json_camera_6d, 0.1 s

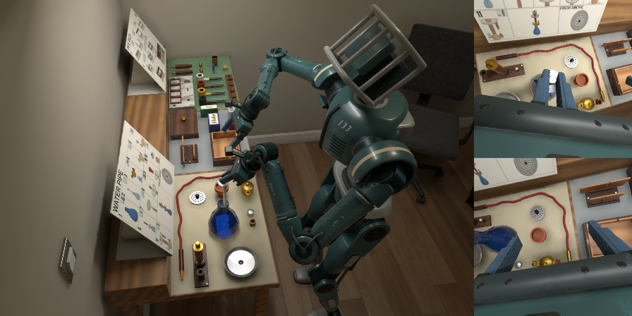R -39 -76 1544, -58 65 50, -18 -69 70, 110. L -43 68 1339, -62 40 67, 29 -68 67, 12. Base. Camera 1291, 0 -70 -71
{"right": {"position": [-0.039, -0.076, 1.544], "rotation": [-0.797, -0.317, -0.514, -0.176, -0.693, 0.700], "gripper": 0.110}, "left": {"position": [-0.043, 0.068, 1.339], "rotation": [-0.728, -0.612, -0.309, 0.287, -0.681, 0.674], "gripper": 0.012}, "base": [0.000, 0.000, 0.000]}

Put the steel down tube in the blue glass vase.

{"right": {"position": [-0.039, -0.075, 1.544], "rotation": [-0.797, -0.317, -0.514, -0.176, -0.692, 0.700], "gripper": 0.110}, "left": {"position": [-0.049, 0.091, 1.365], "rotation": [-0.725, -0.614, -0.312, 0.287, -0.681, 0.674], "gripper": 0.000}, "base": [0.000, 0.000, 0.000]}
